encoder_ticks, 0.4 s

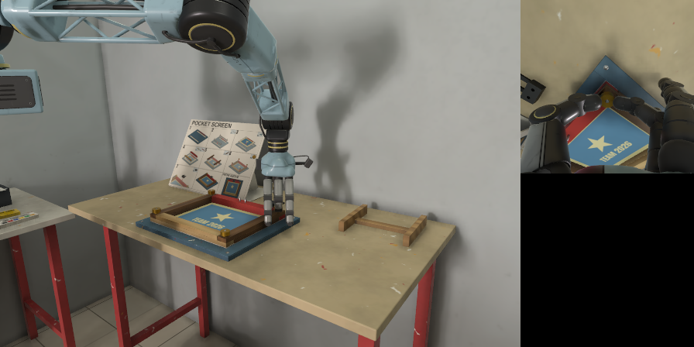R joints 43 89 61 92 90 -62 -10, 750 -37 50, -1 0 -100, -52 -85 0, 17, tips 0 -21 158, 30 95 177, 0 19 159, -30 95 176. Torso joints 783. Camera 169 -948 433, 48 84 -25, 86 -50 -2
2536,3065,2747,3090,3075,1345,1933,17,0,-21,158,30,95,177,0,19,159,-30,95,176,783

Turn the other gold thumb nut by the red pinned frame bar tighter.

2537,3065,2747,3088,3077,1345,1912,19,0,-22,158,30,95,177,0,20,159,-30,96,176,783
